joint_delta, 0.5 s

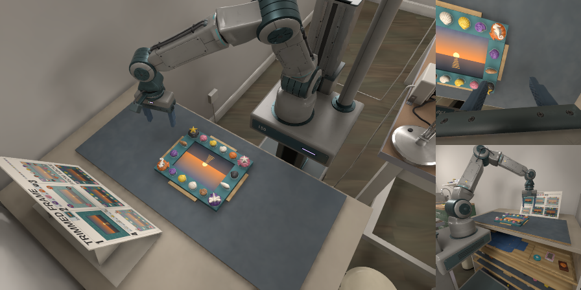R joints -1 30 -51 99 26 63 -77, 456 -299 165, 1 0 -100, 32 -95 1, 73. Torso joints 495. Base. Camera 817 228 864, -45 -37 -82, -59 81 -4

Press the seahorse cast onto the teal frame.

R536456445541478507502507 B500500500
